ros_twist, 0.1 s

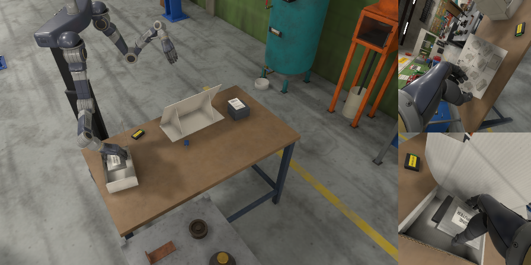R 300 -534 927, 0 0 -100, 90 43 0, 96, tips 15 -10 124, 21 101 125, 4 100 126, -13 100 122, -28 96 106. L 523 168 1147, 34 -6 -94, -24 96 -14, 34, tips 15 -22 125, 21 -71 126, 4 -71 125, -13 -72 122, -27 -74 109. Base. Camera 940 -1585 2186, -10 71 -69, 99 11 -4

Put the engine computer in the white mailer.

right_twist: {linear: {x: 0.000, y: 0.002, z: -0.004}, angular: {x: 0.00, y: 0.00, z: 0.00}}
right_gripper: {position: 0.081}
right_thumb: {thumb_x: 0.000, thumb_y: 0.000, thumb_z: 0.000}
right_index: {index_x: 0.000, index_y: 0.000, index_z: 0.000}
right_middle: {middle_x: 0.000, middle_y: 0.000, middle_z: 0.000}
right_ring: {ring_x: 0.000, ring_y: 0.000, ring_z: 0.000}
right_little: {little_x: 0.000, little_y: 0.000, little_z: 0.000}
left_twist: {linear: {x: 0.000, y: 0.000, z: 0.000}, angular: {x: 0.00, y: 0.00, z: 0.00}}
left_gripper: {position: 0.034}
left_thumb: {thumb_x: 0.000, thumb_y: 0.000, thumb_z: 0.000}
left_index: {index_x: 0.000, index_y: 0.000, index_z: 0.000}
left_middle: {middle_x: 0.000, middle_y: 0.000, middle_z: 0.000}
left_ring: {ring_x: 0.000, ring_y: 0.000, ring_z: 0.000}
left_little: {little_x: 0.000, little_y: 0.000, little_z: 0.000}
cmd_vel: {linear: {x: 0.000, y: 0.000}, angular: {z: 0.00}}
